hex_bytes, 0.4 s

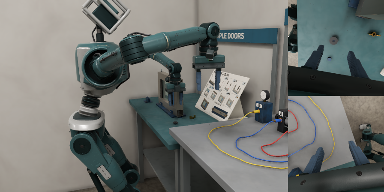R 237 214 1037, 0 100 0, -100 0 -6, 59. L 171 419 1598, 0 100 1, 97 0 25, 56. Base. Camera 546, -1 22 97, 100 4 0

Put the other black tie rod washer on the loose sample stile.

80080080080080080077077E7BAA768008008007E2800800800
